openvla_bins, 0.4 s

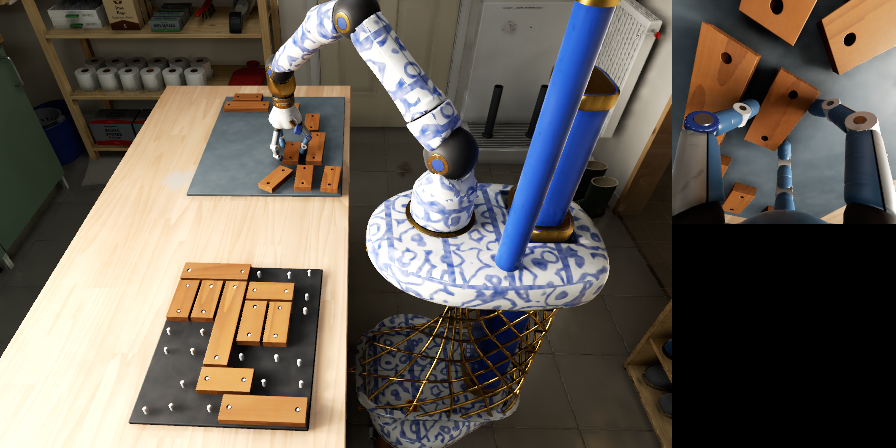R -139 -218 1403, 2 73 68, -100 -1 4, 63, tips 0 -40 147, 34 20 147, -34 20 147. Base. Camera 822, -1 -73 -68

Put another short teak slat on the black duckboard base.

126 117 103 128 128 128 74 128 133 128 123 126 127 132 125 126 128 128 128
